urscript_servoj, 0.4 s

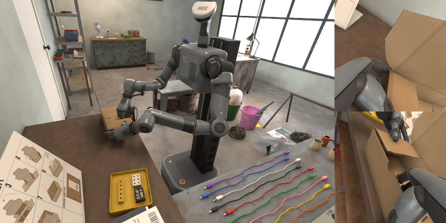R joints 15 26 -33 113 31 -71 1, 522 -61 13, -1 0 -100, 71 70 0, 72, tips 17 -13 122, 29 108 123, 6 44 75, -13 40 67. L joints 10 31 -22 106 47 -45 76, 608 98 65, 12 -91 -40, -90 -26 34, 70, tips 17 13 122, 29 -105 123, 6 -44 75, -13 -40 67. Torso joints 653. Base. Camera 686 892 614, -38 -78 -49, -91 41 4
servoj([0.2636, 0.4529, -0.5804, 1.9684, 0.5430, -1.2451, 0.0251]) # right
rq_move(63) # right
set_thumb([0.017, -0.013, 0.122]) # right
set_index([0.029, 0.108, 0.123]) # right
set_middle([0.006, 0.044, 0.075]) # right
set_ring([-0.013, 0.040, 0.067]) # right
servoj([0.1819, 0.5385, -0.3823, 1.8519, 0.8175, -0.7817, 1.3323]) # left
rq_move(68) # left
set_thumb([0.017, 0.013, 0.122]) # left
set_index([0.029, -0.105, 0.123]) # left
set_middle([0.006, -0.044, 0.075]) # left
set_ring([-0.013, -0.040, 0.067]) # left
set_torso([0.653])
set_base([0.000, 0.000, 0.0000])

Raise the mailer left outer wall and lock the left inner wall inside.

servoj([0.2460, 0.3422, -0.5796, 1.9887, 0.3038, -1.3371, 0.3558]) # right
rq_move(67) # right
set_thumb([0.017, -0.013, 0.121]) # right
set_index([0.029, 0.109, 0.122]) # right
set_middle([0.006, 0.044, 0.076]) # right
servoj([0.1800, 0.5395, -0.3856, 1.8500, 0.8189, -0.7784, 1.3238]) # left
rq_move(70) # left
set_thumb([0.013, 0.013, 0.121]) # left
set_index([0.029, -0.100, 0.125]) # left
set_middle([0.006, -0.044, 0.076]) # left
set_base([0.000, 0.000, 0.0002])
